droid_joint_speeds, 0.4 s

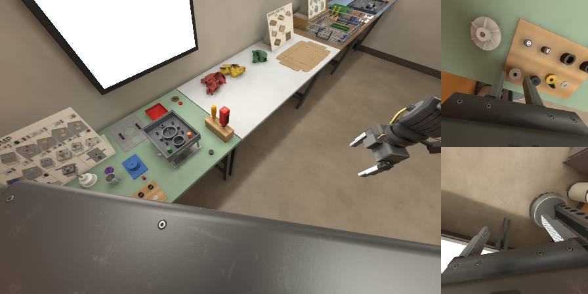R joints 115 64 -122 118 -77 5 -125, 419 -440 1128, 0 0 -100, -100 6 0, 110. L joints 42 80 -125 128 -10 -45 -17, 114 432 870, 0 0 -100, 87 -50 0, 38. Torso joints 911. Base. Camera 117 10 1592, 51 8 -86, 15 -99 0

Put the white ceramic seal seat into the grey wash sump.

[0.00, 0.00, 0.00, 0.01, 0.00, 0.00, 0.01, 0.00, -0.18, -0.10, 0.13, -0.13, 0.07, 0.03, -0.02, 0.66, 0.000, 0.000, 0.000, 0.000]
